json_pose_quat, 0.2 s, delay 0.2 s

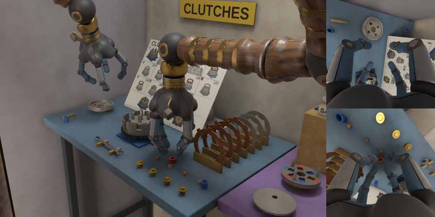R 568 41 871, 0 -1 -100, 38 93 -1, 34, tips 0 -27 179, 27 0 179, 0 27 179, -27 0 179. L 723 411 980, 46 11 -88, 69 58 43, 77, tips 0 48 179, 48 0 179, 0 -49 179, -49 0 179. Base. Camera -146 -354 1307, 80 48 -36, 52 -86 1
{"right": {"position": [0.568, 0.041, 0.871], "rotation": [0.001, -0.192, -0.981, 0.005], "gripper": 0.034, "thumb": [0.000, -0.027, 0.179], "index": [0.027, 0.000, 0.179], "middle": [0.000, 0.027, 0.179], "ring": [-0.027, 0.000, 0.179]}, "left": {"position": [0.723, 0.411, 0.980], "rotation": [0.185, 0.432, 0.868, 0.158], "gripper": 0.077, "thumb": [0.000, 0.048, 0.179], "index": [0.048, 0.000, 0.179], "middle": [0.000, -0.049, 0.179], "ring": [-0.049, 0.000, 0.179]}, "base": [0.000, 0.000, 0.000]}

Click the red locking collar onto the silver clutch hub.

{"right": {"position": [0.568, 0.042, 0.842], "rotation": [0.000, -0.193, -0.981, 0.004], "ring": [-0.027, 0.001, 0.179]}, "left": {"rotation": [0.185, 0.432, 0.869, 0.158], "ring": [-0.048, 0.000, 0.179]}}
